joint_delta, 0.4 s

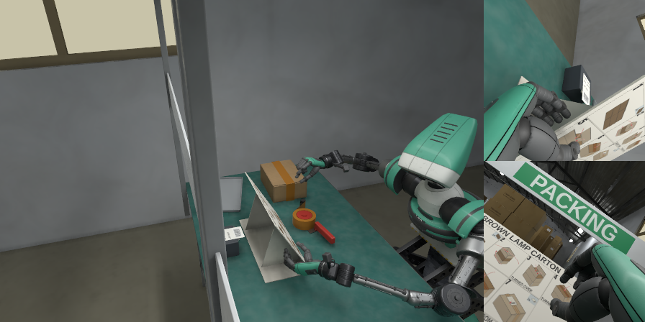R joints 23 73 14 131 42 -34 41, 589 -268 247, 78 21 -60, 58 15 80, 14, tips 15 26 124, 15 67 126, 7 43 74, -10 40 66, -22 39 60. L joints 75 33 -49 76 103 -33 72, 733 36 130, 8 -99 10, -89 -3 46, 36, tips 15 -21 124, 21 -71 126, 4 -72 125, -12 -73 121, -28 -77 109. Torso joints 116. Base. Camera 1107 994 1021, -18 -88 -45, -97 22 -5

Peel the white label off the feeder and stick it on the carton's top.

Rt500500500i500500500m499500500r500500500l500500500 L500500500500500500500486t500494500i501511500m500508500r500508500l500507500 B500500500
